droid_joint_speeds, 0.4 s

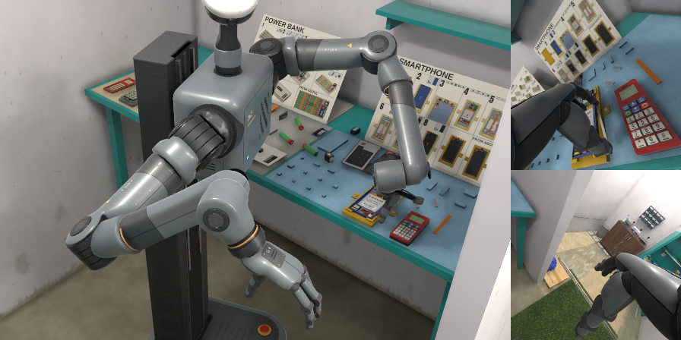R joints -36 55 63 136 83 -88 8, 351 -495 253, 0 0 -100, 100 0 0, 96, tips 17 -13 122, 29 106 123, 6 107 125, -18 107 121. L joints 99 34 -111 88 -89 95 -31, 487 116 44, -11 9 -99, -14 -99 -8, 50, tips 16 -2 124, 28 -92 126, 6 -45 64, -14 -43 57. Torso joints 667. Base. Camera 520 -1188 1026, -25 78 -57, 95 32 2

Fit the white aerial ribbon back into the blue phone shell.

[0.00, 0.00, 0.00, 0.00, 0.00, 0.00, 0.00, 0.00, 0.000, 0.000, 0.000, 0.000, 0.000, 0.000, 0.000, 0.000, 0.000, 0.000, 0.000, 0.000, 0.13, 0.53, -0.17, 0.46, -0.41, -0.31, -0.53, 0.62, 0.000, 0.000, 0.000, 0.000, 0.000, 0.000, 0.000, 0.000, 0.000, 0.000, 0.000, 0.000, 0.000, 0.000, 0.000, 0.000]
